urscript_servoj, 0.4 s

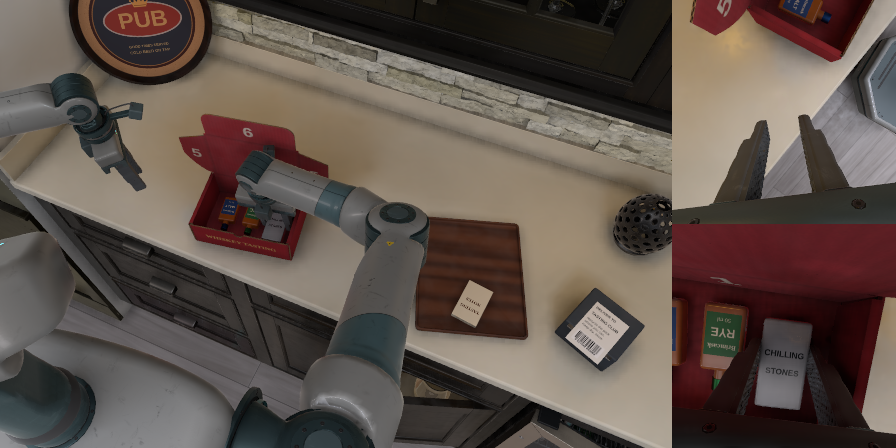R joints 67 6 -97 74 61 -73 73, 645 50 18, 17 0 -99, 3 -100 0, 48. L joints 77 59 -88 108 80 -76 -3, 584 335 178, 9 -8 -99, -80 -60 -2, 33. Torso joints 936. Base. Camera 14 -276 1151, 50 14 -85, 26 -96 -1
servoj([1.1767, 0.1011, -1.6854, 1.2851, 1.0559, -1.2664, 1.2695]) # right
rq_move(160) # right
servoj([1.3485, 1.0211, -1.5435, 1.8836, 1.3876, -1.3331, -0.0500]) # left
rq_move(190) # left
set_torso([0.936])
set_base([0.000, 0.000, 0.0000])

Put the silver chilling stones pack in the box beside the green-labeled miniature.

servoj([1.2191, 0.1148, -1.6821, 1.3371, 1.0871, -1.2996, 1.2908]) # right
rq_move(138) # right
servoj([1.3486, 1.0213, -1.5436, 1.8846, 1.3870, -1.3332, -0.0492]) # left
set_base([0.000, 0.000, -0.0002])
